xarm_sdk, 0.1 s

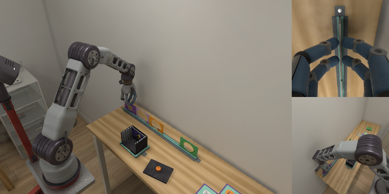R 861 163 912, 0 0 -100, 100 0 0, 3, tips 18 -9 145, 18 10 145, -18 10 145, -18 -10 145. Camera 160 -731 1767, 56 59 -58, 72 -70 -1
arm.set_servo_cartesian([861.4, 163.2, 911.9, -179.8, 0.0, 89.8])
arm.set_gripper_position(21)
arm.move_thumb(18.4, -9.3, 145.4)
arm.move_index(18.4, 9.9, 145.1)
arm.move_middle(-18.4, 9.8, 145.1)
arm.move_ring(-18.4, -9.7, 145.1)

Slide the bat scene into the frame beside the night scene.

arm.set_gripper_position(0)
arm.move_thumb(18.4, -4.1, 143.8)
arm.move_index(18.4, 2.8, 142.5)
arm.move_middle(-18.4, 2.6, 142.6)
arm.move_ring(-18.4, -2.7, 142.5)
